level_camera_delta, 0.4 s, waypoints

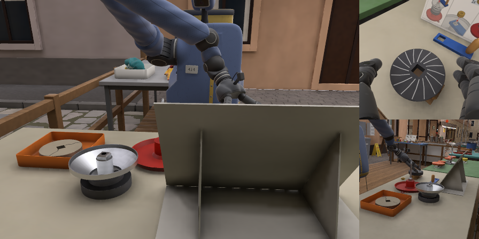R 231 295 819, 39 64 -66, -86 0 -51, 148, tips 0 -86 176, 15 84 178, -15 84 178. Base. Camera 1185, 0 32 95, 100 0 0

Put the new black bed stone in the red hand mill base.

R500537500500500500499t500500500i500499500m500500500 B500500500
